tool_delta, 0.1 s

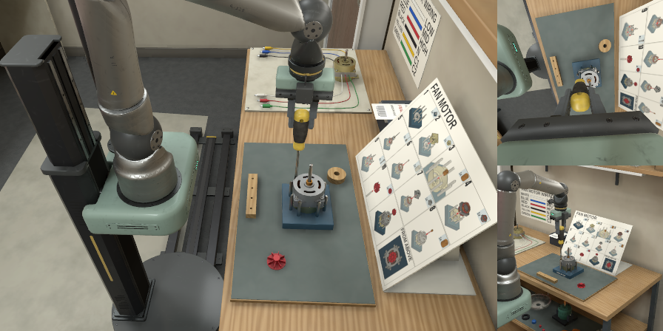R 103 542 695, 0 100 1, 99 0 -12, 31. Base. Camera 802, -1 69 72, 100 2 0

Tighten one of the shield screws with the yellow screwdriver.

R500501502501500555491 B500500500
